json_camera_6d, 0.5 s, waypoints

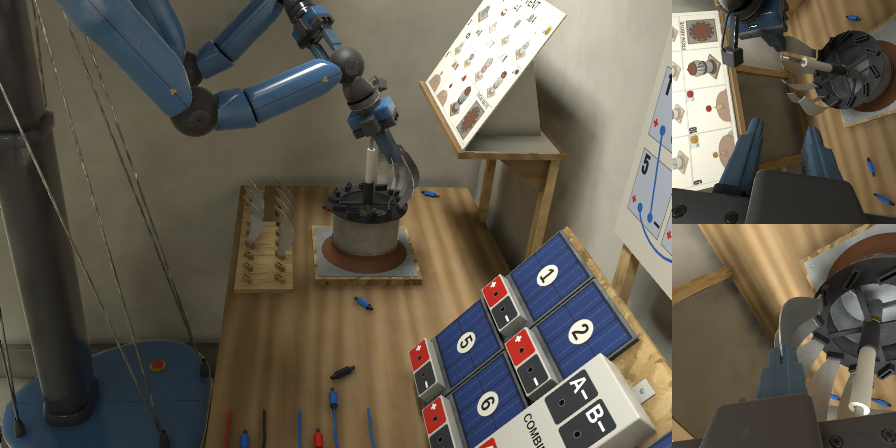R 123 -149 1483, 46 78 44, -86 26 43, 0. L -4 -388 1601, 53 82 -22, -53 52 67, 38. Base. Camera 893, 4 -87 -49
{"right": {"position": [0.123, -0.149, 1.483], "rotation": [-0.223, 0.574, -0.788, -0.861, 0.262, 0.435], "gripper": 0.000}, "left": {"position": [-0.004, -0.388, 1.601], "rotation": [-0.661, 0.239, -0.711, -0.531, 0.521, 0.669], "gripper": 0.038}, "base": [0.000, 0.000, 0.000]}

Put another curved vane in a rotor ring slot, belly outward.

{"right": {"position": [0.122, -0.145, 1.487], "rotation": [-0.221, 0.575, -0.787, -0.861, 0.263, 0.434], "gripper": 0.000}, "left": {"position": [-0.005, -0.388, 1.600], "rotation": [-0.662, 0.239, -0.711, -0.531, 0.520, 0.669], "gripper": 0.038}, "base": [0.001, 0.000, 0.000]}
